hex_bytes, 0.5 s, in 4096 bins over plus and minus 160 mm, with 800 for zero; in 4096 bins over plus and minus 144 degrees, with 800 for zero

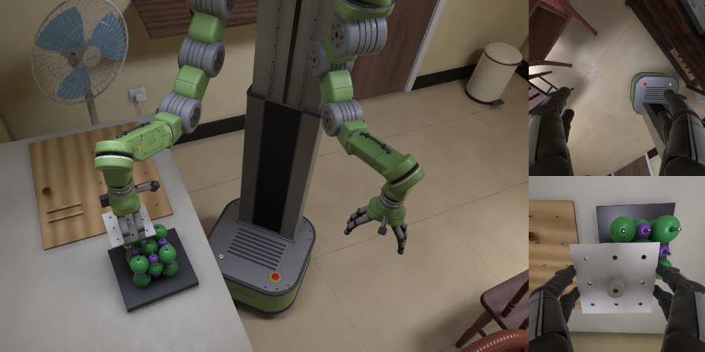R -271 999 711, -1 100 1, 44 1 -90, 106, tips 18 -63 148, 18 59 147, -18 59 147, -18 -63 147. L 385 1006 719, 0 100 0, -93 0 37, 126, tips 18 74 147, 18 -74 147, -18 -74 147, -18 74 147. Base. Camera 1993, 6 74 67, 100 -8 0

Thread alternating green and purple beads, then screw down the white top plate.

977A398128008007FB4668008008008008008008008008008008008008017FC802800800800000800800800800800800800800800800800800800800800
